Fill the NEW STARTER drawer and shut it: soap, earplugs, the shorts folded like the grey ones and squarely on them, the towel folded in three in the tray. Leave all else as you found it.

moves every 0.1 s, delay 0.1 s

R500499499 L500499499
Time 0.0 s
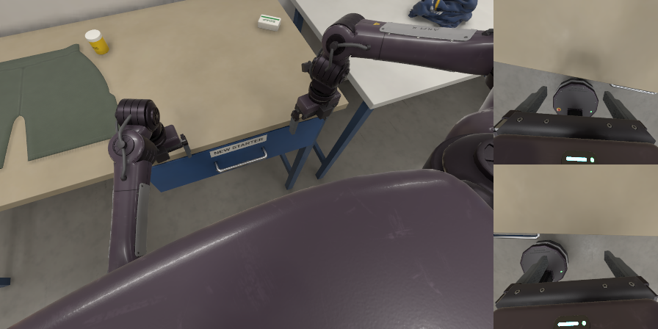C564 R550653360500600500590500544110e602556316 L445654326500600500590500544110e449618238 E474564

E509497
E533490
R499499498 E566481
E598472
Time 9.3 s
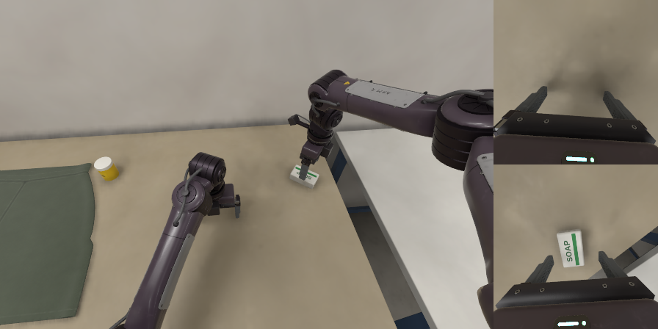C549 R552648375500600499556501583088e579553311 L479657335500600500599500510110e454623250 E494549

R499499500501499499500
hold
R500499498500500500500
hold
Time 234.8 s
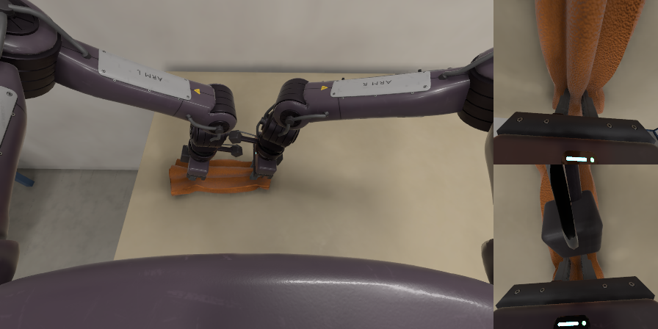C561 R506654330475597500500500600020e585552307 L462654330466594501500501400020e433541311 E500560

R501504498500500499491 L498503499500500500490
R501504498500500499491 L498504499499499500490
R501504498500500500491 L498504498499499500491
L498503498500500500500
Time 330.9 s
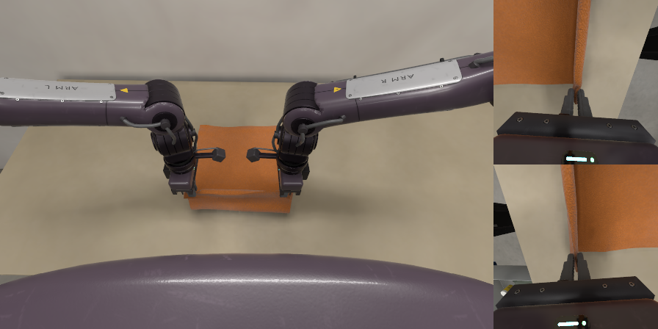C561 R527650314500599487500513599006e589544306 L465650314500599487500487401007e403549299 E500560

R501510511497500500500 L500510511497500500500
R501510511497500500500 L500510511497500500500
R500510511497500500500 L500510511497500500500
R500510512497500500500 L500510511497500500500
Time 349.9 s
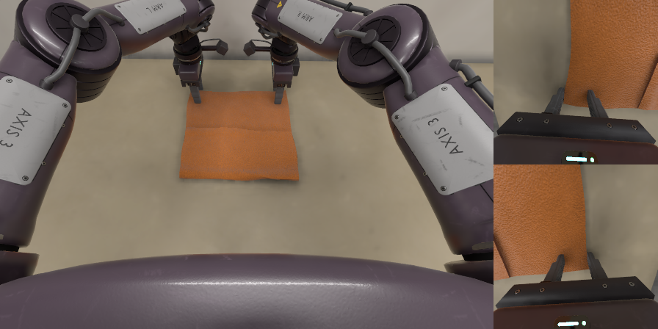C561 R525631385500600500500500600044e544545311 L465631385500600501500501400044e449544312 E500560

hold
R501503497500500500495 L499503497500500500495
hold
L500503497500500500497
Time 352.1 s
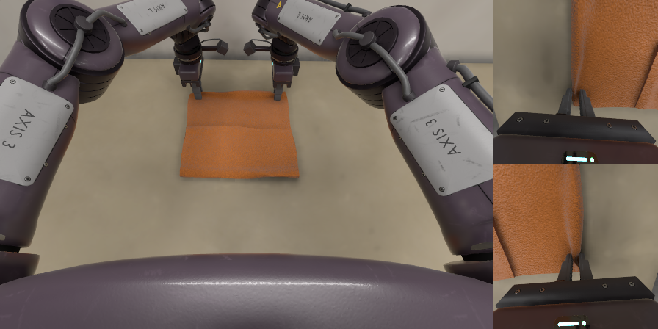C561 R525631385500600500501500600012e544546311 L465631386500600500499500400014e450544312 E500560

hold
hold
R502502497500500500495 L499503496500500500495
R502502497500500500495
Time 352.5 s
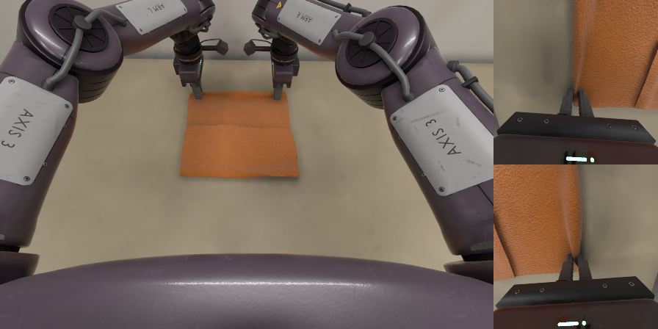C561 R524631385500600500501500600008e544546311 L465631386500600501499501400008e450544312 E500560

hold
L499503497
hold
hold
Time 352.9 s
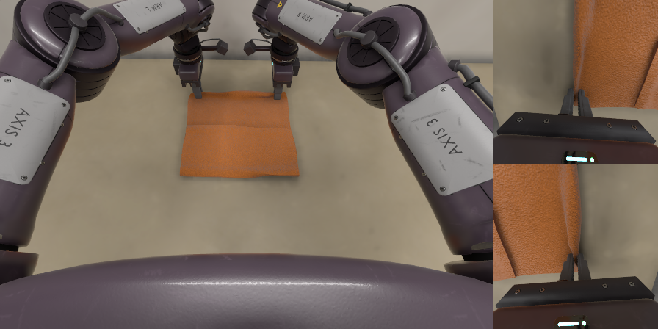C561 R524631385499600500501500600007e544546311 L465631386501600501499501400008e449544312 E500560

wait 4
R502501494 L499501494
R502498492501500499500 L499498491
R502494489 L498495488
R503490486501500500500 L498491487501499501500
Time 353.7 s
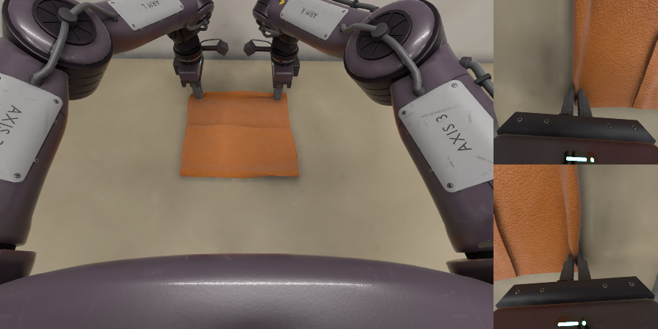C561 R524631383500600501500499600007e547544311 L465631384501600501499501400007e447542311 E500560

R503486484 L498487485502499501500
R502485483501500500500 L499485483502500500500
R502486483502500500500 L499485483
R502486484 L499486484501500500500
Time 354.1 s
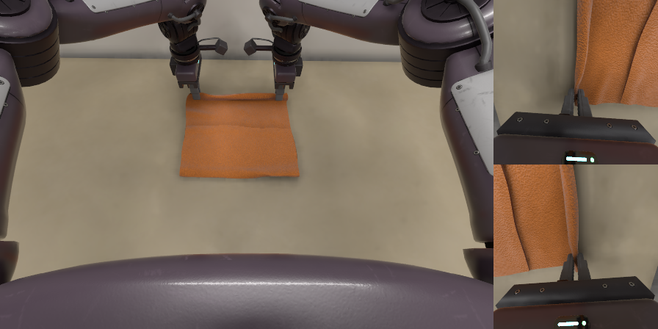C561 R525626378500600502500498600007e558536311 L465626379500600503500503400007e435535309 E500560

R502486485501500500500 L500487485
R501486486501500499500 L499487486501500501500
R501486486501500499500 L499486485501500501500
R502486485501500500500 L499486485502500500500
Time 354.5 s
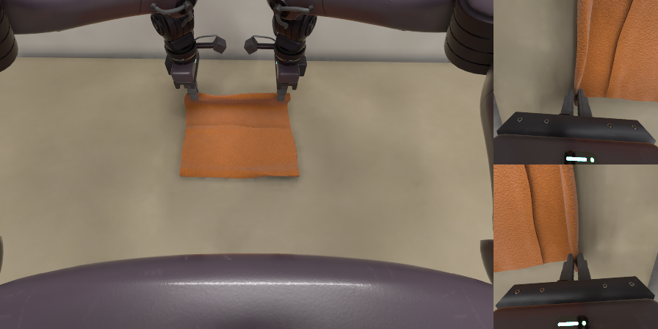C561 R525620372500600505500495600007e567530309 L465620373500600505499505400007e427530307 E500560

R502486484501500500500 L499486485
R501486485502500500500 L500486485501500500500
R501486486 L500486485
R502486486501500500500 L499486486501499501500
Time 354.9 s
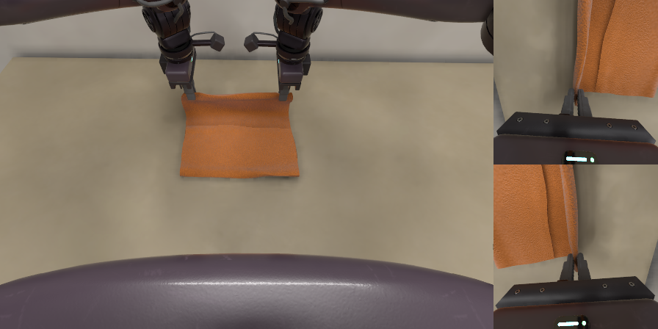C561 R525614366500600508500492600007e574526307 L465614367501600507499507400007e421526304 E500560

R502487485501500500500e506487494 L499487486502499501500e494491494
R501488484502500500500e504484493 L500488485502500500500e494487492
R502490483502500499500e507489493 L500490483502500500500e494487492
R502494482503500499500e509495495 L499494482503500500500e492491492
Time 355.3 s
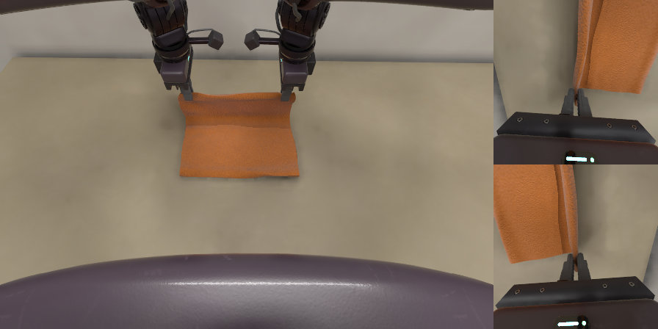C561 R525608360499599510500490599007e579520303 L465608361500600510500510400007e416521300 E500560

R501500483504500500500e512498495 L500499483503500500500
R501504484504500500500 L499503484504500501500
R502507485504501500500 L500507485504500501500
R502509486504500500500 L500509486504500500500
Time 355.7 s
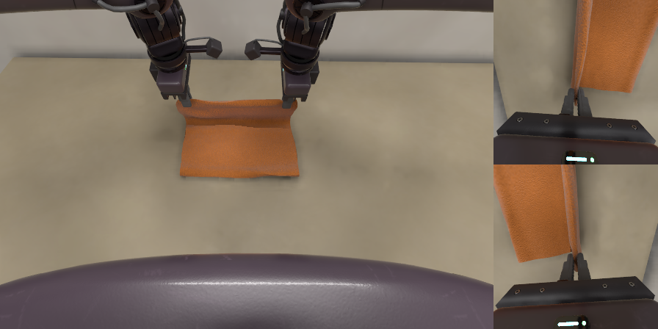C561 R526607353500599516500484599007e584519301 L465607354500599515500515401007e411519296 E500560

R501510486504500500500 L500510486504500500500
R501511486504500499500 L500511486504500500500
R501511487504500499500 L499511487505500500500
R501511487504500500500 L499511487505500501500e493510500
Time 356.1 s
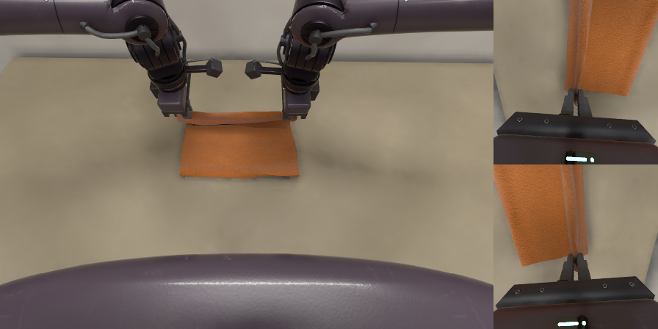C561 R526612347500598522500478598007e588520300 L465612348501598521500521402007e406521294 E500560

R502511486504500500500e506510501 L500511486504500501500
R502511486504500500500 L500511486504500500500
R502510487504500500500 L500510487504500500500
R502510487504500499500 L499510487504500501500
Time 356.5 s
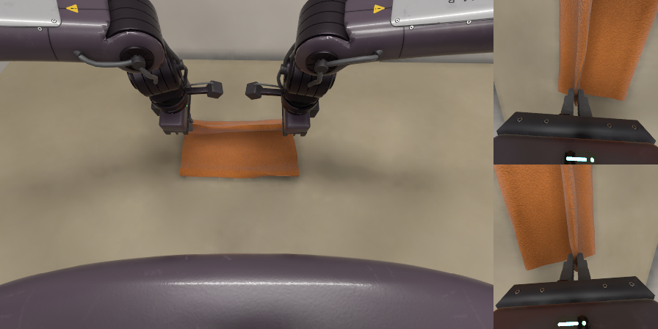C561 R526616342499596528500472596007e591523300 L466616343501596528499528404007e402524293 E500560

R501511486504501499500 L499510487504500501500
R501511486504500500500 L500511487505499500500
R501511486504500500500 L500511487505499500500
R502510487504500499500 L500510487504500501500
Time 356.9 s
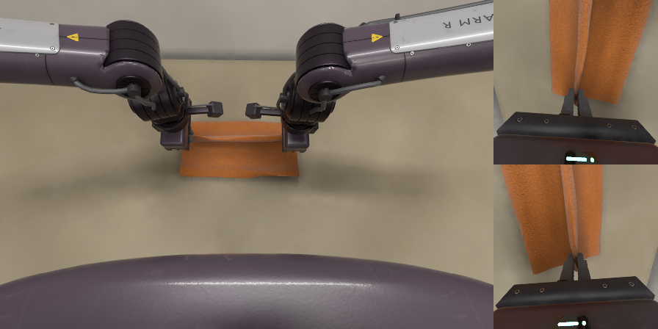C561 R526621337500594534500466594007e592525300 L466621337501594534500534406007e401527293 E500560

R501509488504500499500 L499509488504500501500
R501508490503500500500 L499508490503500500500
R501506492502500500500 L499506492502500500500
R502504494 L500504494502500501500
